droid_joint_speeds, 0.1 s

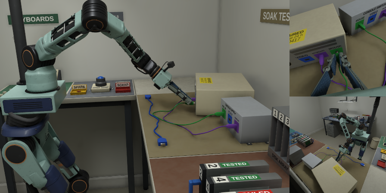R joints -141 -60 -122 113 49 -54 111, 681 -10 67, 73 -18 -66, -24 -97 0, 12. Torso joints 379. Camera 387 -1313 481, 7 96 -28, 100 -8 -3

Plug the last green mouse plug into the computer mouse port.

[-0.04, -0.05, -0.01, -0.08, -0.03, -0.03, 0.01, 1.00, 0.000]
